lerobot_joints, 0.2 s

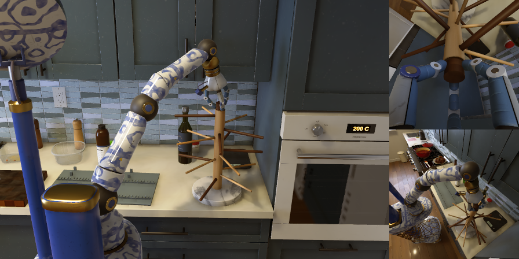R joints 32 33 -32 34 21 97 -67, 469 -391 420, 25 -23 -94, 94 30 17, 27, tips 0 -22 145, 19 11 145, -18 10 145. Torso joints 575. Base. Camera -969 -372 906, 92 5 -38, 6 -100 1
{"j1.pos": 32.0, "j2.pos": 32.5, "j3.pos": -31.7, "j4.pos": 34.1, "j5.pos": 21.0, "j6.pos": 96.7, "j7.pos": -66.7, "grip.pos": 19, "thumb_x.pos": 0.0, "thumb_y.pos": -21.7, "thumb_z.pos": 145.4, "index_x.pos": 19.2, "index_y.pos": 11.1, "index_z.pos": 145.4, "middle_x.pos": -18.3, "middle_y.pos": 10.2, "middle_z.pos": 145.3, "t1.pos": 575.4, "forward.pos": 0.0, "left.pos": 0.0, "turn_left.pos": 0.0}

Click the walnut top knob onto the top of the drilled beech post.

{"j1.pos": 31.2, "j2.pos": 31.8, "j3.pos": -31.8, "j4.pos": 36.4, "j5.pos": 20.5, "j6.pos": 95.3, "j7.pos": -67.0, "grip.pos": 9, "thumb_x.pos": 1.0, "thumb_y.pos": -8.0, "thumb_z.pos": 139.6, "index_x.pos": 3.3, "index_y.pos": -0.7, "index_z.pos": 136.9, "middle_x.pos": -2.5, "middle_y.pos": 2.1, "middle_z.pos": 137.7, "t1.pos": 575.4, "forward.pos": 0.0, "left.pos": 0.0, "turn_left.pos": 0.0}
